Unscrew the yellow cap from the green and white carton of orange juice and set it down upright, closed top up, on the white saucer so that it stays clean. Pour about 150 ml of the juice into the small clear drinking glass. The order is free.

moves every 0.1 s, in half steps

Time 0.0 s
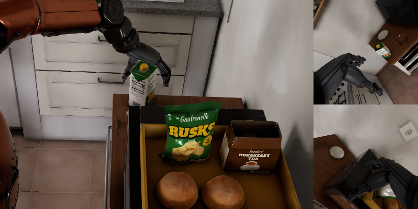C543 R507684467500600501600500505081t513490603i518589604m503590605r489590602e428620411 L450698566500600500400500496080t513510603i518411604m503411605r489410602e377610525

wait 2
Li501500500r500509501
Lm501500500r500536496
Li502500500m502500500r502554473
Lr502544457
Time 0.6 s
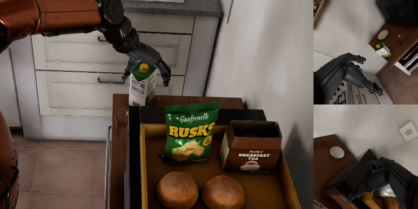C543 R507684467500600501600500505081t513490603i518589604m503590605r489590602e428620411 L450698566500600500400500495080t513510603i519411604m504411605r489446597e377610525

Lr502521462
hold
hold
Lt500499500i500501500m500501500r500499495
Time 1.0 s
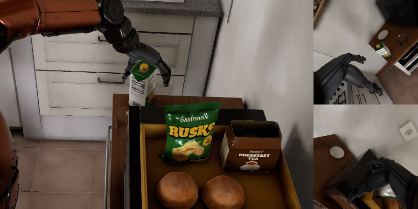C543 R507684467500600501600500505081t513490603i518589604m503590605r489590602e428620411 L450698566500600500400500495080t513511603i520411604m505411605r491467559e377610525

R499506506504502500500 L508504497500498500500t500488501i500515501m500512500
R496516516508504497500 L516508495500496500500t500488501
R494528529515506497500 L527512491500494500500t500486501i500513500m500512500
R493540539522508496500 L537516490500494500500t500488500i500511500m500512500
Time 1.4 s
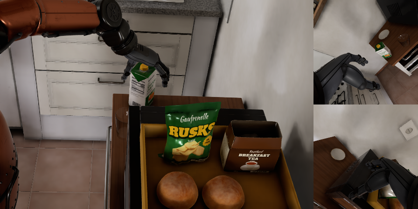C543 R506687471501600507600498503081t513490603i518589604m503590605r489590602e429620412 L454700565499600500400499493061t513498605i520426605m505422605r491466555e379611527

R492552550529512492500 L549522487500492500500t500489500i500505500m500512500
R492560556531514491500 L557526484500488500500t500494500i500505500m500505500
R491560561533512492500 L563530483500488500500t499500500i500501500m500501500
R490558560534514490500 L565532482501488498500t500490499i500506500m500504499r500500499
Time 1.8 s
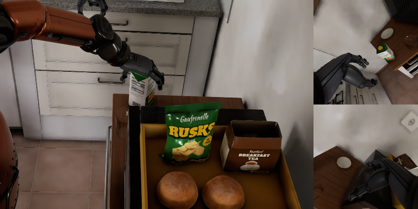C543 R505700483508595529600494493081t513490603i518589604m503590605r489590602e430622420 L465705562499600500401499485044t513489605i520433605m505432605r491466555e387613531

R489560557533514492500e508520556 L566532480501486498500t500496500i500503500m500503500r501500500
R489560557533514492500e524532541 L567532478498486499500t500499500i500501500
R492562559535514493500e542546528 L570532477498486499500r500500501
R493562562536514491500 L572532478500486500500
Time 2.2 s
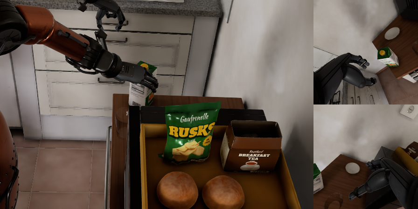C543 R503713497517585549598491481081t513490603i518589604m503590605r489590602e435628430 L480713558500600500403499475038t512486605i520435605m505434605r492466555e401617532

R491562563536514491500 L574532479501486498500
R488560563538514492500 L571534480501486498500
R488562563538514492500 L565532482500486500500
R488562563536514491500 L561528482500488500500
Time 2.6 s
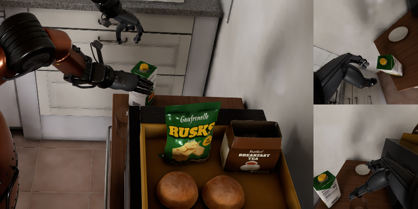C543 R501726511528569567595493468081t513490603i518589604m503590605r489590602e445644437 L496720553500600500406500466040t512487605i520435605m505434605r492466556e419623525

R489564562536514491500 L551526483500488500500
R488564563536514491500 L542522488500490500500
R491562563533512492500 L531516491501494498500
R493558562530512493500 L522510493501496498500
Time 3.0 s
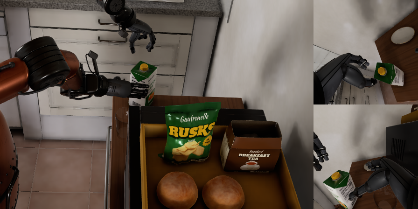C543 R499740525539548579590497457081t513490603i518589604m503590605r489590602e449666448 L506725550500600500409500459040t512487605i520435605m505434605r492466556e429628519

R496550556524510492500 L512504495500498500500
R500540545519508494500
R502524530
R503512520504502500500
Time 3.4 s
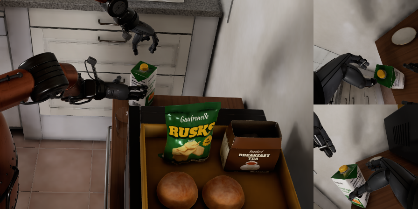C543 R500748535545535582587500452081t513490603i518589604m503590605r489590602e446681456 L507725550500600500409500458040t512487605i520435605m505434605r492466556e431629518

R503504511
R501502503
L500500500
hold
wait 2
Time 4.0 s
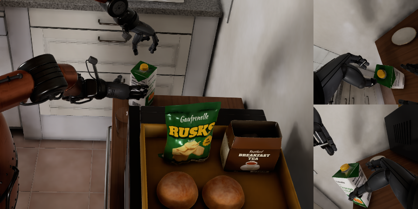C543 R500749536546534582587500451081t513490603i518589604m503590605r489590602e446683457 L507725550500600500409500458040t512487605i520435605m505434605r492466556e431629518

R504502502
R510504507500498500500
R515508519
R519512528
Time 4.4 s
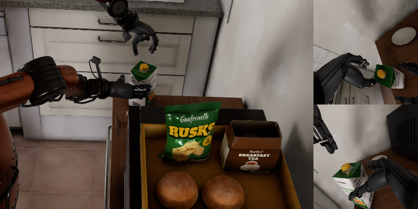C543 R503750539545534582588500452081t513490603i518589604m503590605r489590602e445685458 L507725550500600500409500458040t512487605i520435605m505434605r492466556e431629518

R519514532
R519514534
R513510527
R508506515
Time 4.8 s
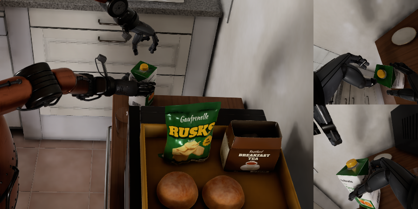C543 R506753546545534582588501452081t513490603i518589604m503590605r489590602e441694463 L507725550500600500409500458040t512487605i520435605m505434605r492466556e431629518

R504502506
R501500503
hold
hold
Rt500505501i500495501m500494500r500494500
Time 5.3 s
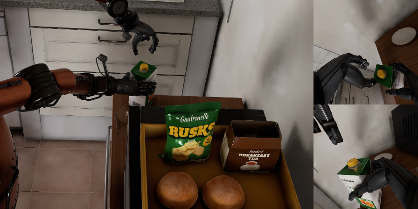C543 R507753546545534582588501452081t513490603i518589604m503589605r489590602e440695463 L507725550500600500409500458040t512487605i520435605m505434605r492466556e431629518

Rt500512501i500488501m500488500r500488500
Ri500487501m500488500r500488500
Rt500512500i500489500m500488500r500489500
Rt500511500i500504500m500488500r500488500
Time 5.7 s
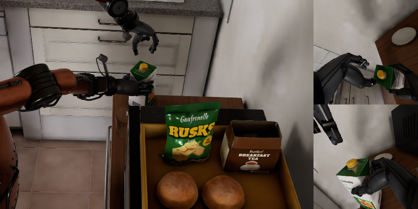C543 R507753546545534582588500452064t513500604i518577605m503577605r489577602e440695463 L507725550500600500409500458040t512487605i520435605m505434605r492466556e431629518

Rt500509501i500496501m500499500r500499500
Rt501528498i500486500m500495499r500497500
Rt502544491i499474498m500490498r500495500
Rt503547488i499474497m500486498r501493500
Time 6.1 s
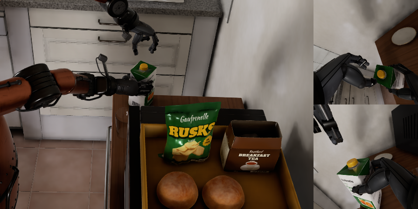C543 R507753546545534582588500452060t513504605i518576606m503577605r489577602e440695463 L507725550500600500409500458040t512487605i520435605m505434605r492466556e431629518

Rt503546487i499473496m500485498r501492500
Ri500473496m501485498
Rm501485498
hold
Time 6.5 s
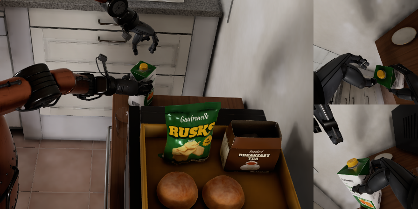C543 R507753547545534583588500452059t513504605i518576605m503576605r490576602e440695463 L507725550500600500409500458040t512487605i520435605m505434605r492466556e431629518

hold
hold
hold
hold
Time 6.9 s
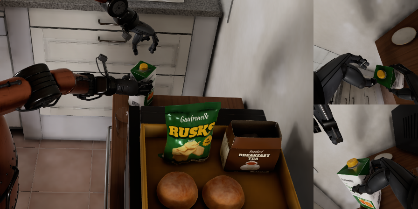C543 R507753546545534583588501452059t514504605i518575605m504576605r490576602e440695463 L507725550500600500409500458040t512487605i520435605m505434605r492466556e431629518

R499504497
R498508499
R498508499
hold
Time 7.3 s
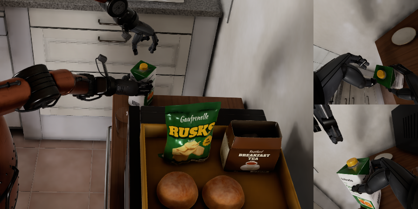C543 R507754547545534583588500452059t515504605i519575605m504576605r490576602e440696464 L507725550500600500409500458040t512487605i520435605m505434605r492466556e431629518

L500500500
Rt499546487r500493500
L500502500t500498500i500501500m500501500
L500512500501498498500t501494499i500503499m500503499r500500499
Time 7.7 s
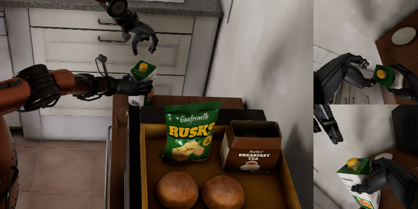C543 R507754547545534583588500452059t516504605i519575605m504576605r490575602e439696464 L507726550500600500409500458038t512486605i520435605m505435605r492466556e431629518

L501526498502496496500t500499500i500501500m500501500r500501500
L504544497504494493500
L504556497505494491500
L502554496503494495500t500501500
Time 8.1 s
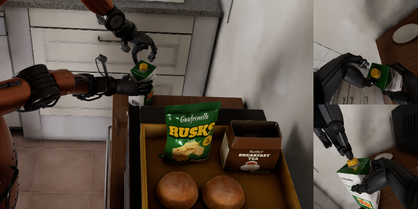C543 R507754547545534583588500452059t516504605i519575605m504575605r490575602e439696464 L508736550505600503411506455037t512485605i520436605m505436605r492467556e435633518

Rt497546487 L500542500502496496500r500499500
L501526498
L501516498
hold
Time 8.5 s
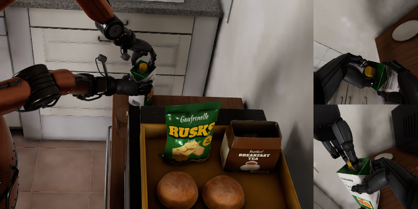C543 R506754547545534583588500452059t515504605i519575605m504575605r490575602e439696464 L508741549506600503412507454037t512486604i520436605m505436605r492466556e438637518

hold
hold
L502502501t500494500i500506500m500506500
L502504501t500488500i500512500m500512500
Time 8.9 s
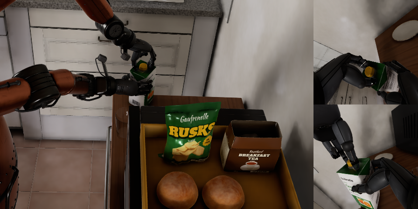C543 R507754547545534583588500452059t515504605i519575605m504576605r490575602e439696464 L508741550506600503412507454034t512485605i520439605m505439605r492466556e438637519

Li500512500m500512500
Rt497546487 Lt500488500i500506500m500503500
R502508496 L500506500t500498499i500502499m500500499
Lt501493497i499504498m500502498r500500498
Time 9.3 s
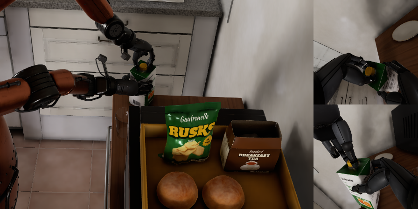C543 R507754547545533583588500452059t514504605i519575605m504576605r490575602e439696464 L508741549506600503412507454022t513479605i520444606m505444605r492466556e438637518

Lt501489496i499508497m500506497
Lt501487497m500506498r500500497
Lt501487497i499508498m500506498
Lr500500498
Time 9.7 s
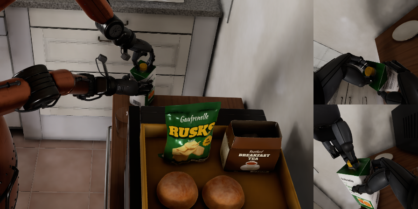C543 R507753547545533583588500452059t514504605i519575605m504576605r490576602e439696464 L508741549506600503412507454020t513479604i521445605m505446604r492466553e438637519

L502500501r500500498
Lr500500498
hold
Lr500500498
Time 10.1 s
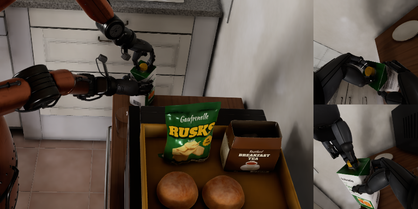C543 R507753547545533583588500452059t514504605i519575605m504576605r490576602e439696464 L508741549506600503412507454020t513479604i521445605m506446604r492466551e438637518

Lt501489497i498507498m500504499
Rt497546487i498474497r501493500 Lt500495499i499503499m500502499r500500499
Lt500501500i500499500m500499500r500500501
Lt500503500i500497500m500497500
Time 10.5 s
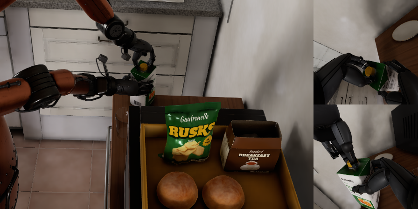C543 R507753547545533583588500452059t513504605i518575605m504576605r491576602e439696464 L508741550506600503412507454023t513480604i521444605m506445605r492466550e438637518

Lt500505500i500496500m500495500
Li500496500
Lt500501500
hold
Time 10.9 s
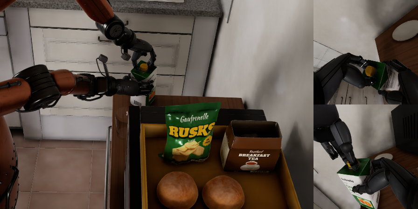C543 R507753546546533583588500452059t513504605i518575605m504576605r491576602e440696464 L508741550506600503412507454030t513483604i521440605m506440605r492466550e438637519

hold
hold
L498500499
L499502497
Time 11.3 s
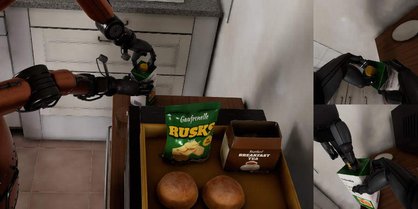C543 R507753546546533583588500452059t513504605i518575605m504576605r491576602e440696464 L508741550506600503412507454030t513483604i521439605m506440605r492466550e438637519

L500504496
hold
hold
hold
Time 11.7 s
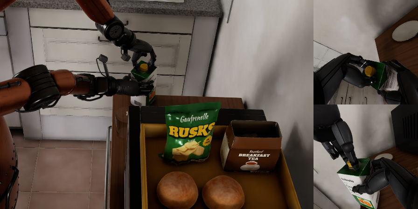C543 R507753546546533583587500452059t513504605i518576605m504576605r491576602e440696463 L508741549507600504412507454030t513483604i520439605m506440604r492466550e438637518

Lt500491501i499510500m500508501r500501505
Lt500496500i499502500m499500500
Lt501490498i499505499m499504499r500500502
Lt501485496i499507498m499506498r500500498
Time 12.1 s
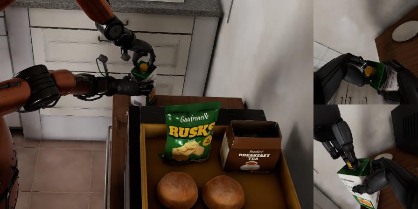C543 R507753546546533583588500452059t513504605i518576605m504576605r491576602e440696464 L508741549506600503412507454022t512478604i520442605m505443604r492466554e438637518

Rt499545487i499473497r500494500
Li499509498r500500498
Li499510498r500500498
L500506500m500505498r500500498
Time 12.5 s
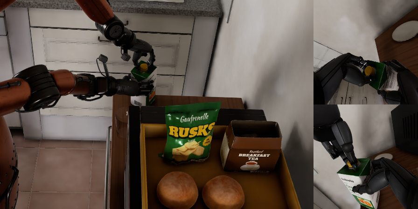C543 R507753546546533583587500452059t513505605i519576605m504576605r490576602e440696464 L508741549507600503412507454020t512477604i520443606m505445604r492466551e438637518

Lr500500498
hold
Lt502487496r500499498
hold
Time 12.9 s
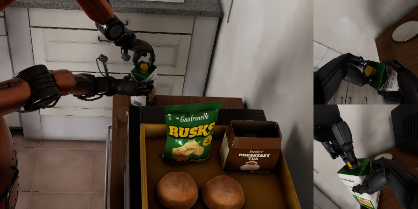C543 R507753546546533582587500451059t513505605i519576605m504576605r490576602e440696464 L508741549507600504412508454020t512477604i520444606m505446604r492466549e438637518

hold
R496510503496498503500 L501506503
R498510504494498504500 L502506505r500499499
R499510506493498505500 L504508506
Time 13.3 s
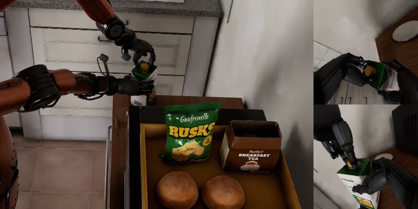C543 R508753547545535582588500452059t513505605i519576605m504576605r490576602e439696464 L509741550507600503412507454020t513477604i520443606m505446604r492465548e438638518

R499510506493498505500 L505508507
R499510506495500506500 L505508507
R497510505495500506500 L505508507
L502508505
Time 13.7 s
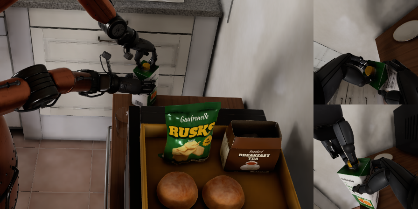C543 R509753547544539581587501451059t513505605i519576605m504577605r490577602e439697464 L510741551506600503412507454020t513477604i520443606m505446604r492465548e439638519

hold
Lt500487497r500499499
R492512503
hold
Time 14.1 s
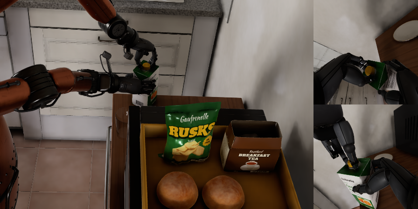C543 R509753548545539581587501451059t513505605i519576605m504577605r490577602e439697464 L510741551506600503412507454020t513477604i520443606m505446604r492464547e439639519

hold
R496510503497498505500 L503510504
R498510504495498506500 L504510505
R501510503495498506500t500544487 L504508505
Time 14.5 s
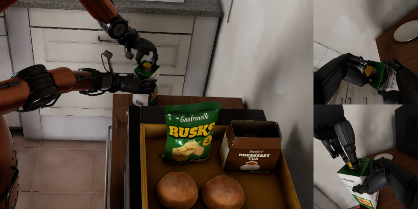C543 R510753548544541580587501452059t513505605i519576605m504577605r490577602e438697465 L511741551506600503412507454020t513477604i520443606m505446604r492464547e439639519

R501508503496498507500 L503508504
L503508504
hold
hold
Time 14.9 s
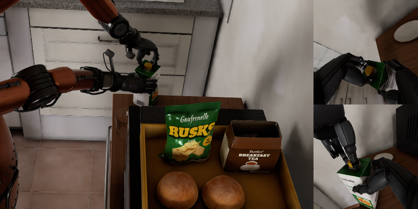C543 R510753548543542580588502452059t512505605i519576605m504577605r490577602e438697465 L511741551506600503412507454020t513477604i520443606m505446604r492464547e439639519

hold
L499506502t499491498i499508498m500503499
L500502500t500497499i500503499m500501499
Rt501544487 L501502498t500501500i500499500m500499500
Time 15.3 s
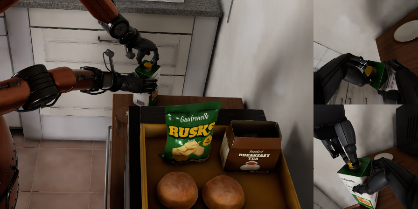C543 R510753548543542580588502452059t513505605i519576605m504577605r490577602e438697465 L511741551506600503412507454021t513478604i521443606m505445604r492464547e439639519

L502500496t500503500i500497500m500497500
Lt500505500i500495500m500495500
L502502496t500506500i499494499m500494500r500501504
L501504498t500506501i499497500r500503505
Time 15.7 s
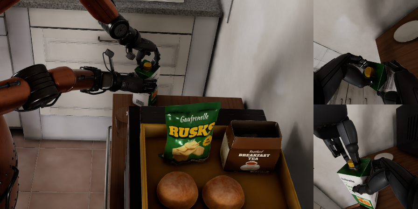C543 R510753548542542580588503452059t513505605i519576605m504576605r490577602e439697464 L511741551506600503412507454031t512482604i520437605m505440604r492464549e439639518

L500506500m501497501r500502506
L500506500t500504501i500501500r500501505
Rt502545487r499494499
Lr500500502
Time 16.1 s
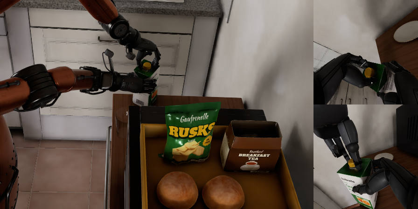C543 R510753548542542580588503452059t513505605i519576606m504576605r490577602e439697464 L512741551506600503412507454034t512485605i520438605m505438605r492466554e440639518

hold
Rr500492500 Lt500495500i500506500m500506500r500500501
L497506501504500497500t500488500i500512500m500512500
L497506501506500496500t500488500
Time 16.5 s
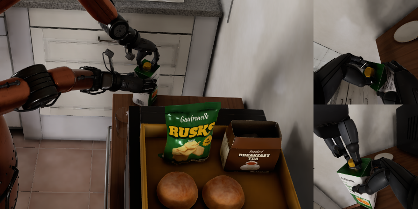C543 R510753548542542580588503452059t514504605i519576606m504576605r489576602e438697465 L511741551507600505412509454024t513481605i520445606m506444606r492466555e440639518

L499506502505500498500t500489500i500506500m500506500
Lt501488497i499506498m499505497r500500499
Lt503472489i498513494m499512493r500500498
Lt504464482i497518492m499517490
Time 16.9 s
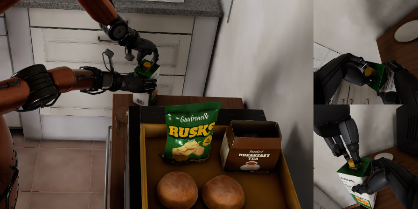C543 R510753548542542580588503452059t514504605i519576606m504576605r489575602e438697465 L511740551507600506412509454019t513478605i521447605m505446605r492466554e440639517

Lt504464482r500500498
Lt505462479i496520491m499519490r500500498
Lt505461479r500500498
Lr500500498
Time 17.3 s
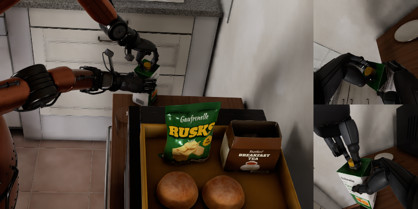C543 R510753549542542580588503452059t514504605i519576606m504576605r489575602e438697465 L511741551507600506412509454017t513477604i523448605m506446605r492466552e440639517

R502500501500500500500i498472496r501493500 Lr500500498
hold
Li494520491r500500498
hold
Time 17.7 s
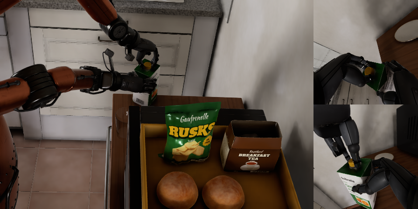C543 R510753549542542580588502452059t514504605i518576605m504576605r489575602e438697465 L511741551508600506412510454017t513477604i522448605m506446605r492466550e440639517

R500500500
Lr500499498
hold
hold
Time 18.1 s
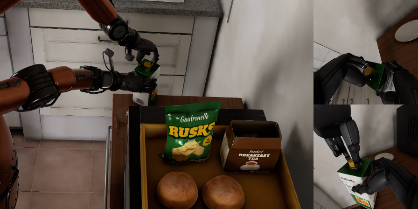C543 R510753549542542580588503452059t514504605i518576605m504576605r489575602e438697465 L511741551508600506412510454018t512477604i522447605m506446605r492465548e440639517

R501500498 Lt506463480i495520491r500499499
Rt499542489i498474497m500486498r502493500 L498504499t502481494i497510497m499510496
Rt499540491i498475498m500487499 L500502500t500501500i501500500m500500501r500500501
Rt499539491i498477498m500488499 L500496500t500502500i502498500m500498500r500501501
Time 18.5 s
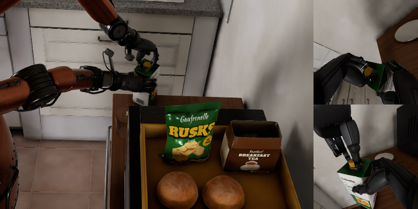C543 R510753549542542580588503453059t513504605i518575606m504576606r489575602e438697465 L511741551508600506412510454021t512479604i521446605m506445606r492465548e440639517

Rt499538492i499477498r502494500 L500492500t500503500i501496500m501496500
R499500497 L498486499t500509499i500489499m500489499r500501502
R496500494497500501500t500540491 L498480499t500508500i499490500m500489500r500501504
R496494491t501544488i499474497m500486498r502493500 L497476496499500502500t500505500m499494500r500501505
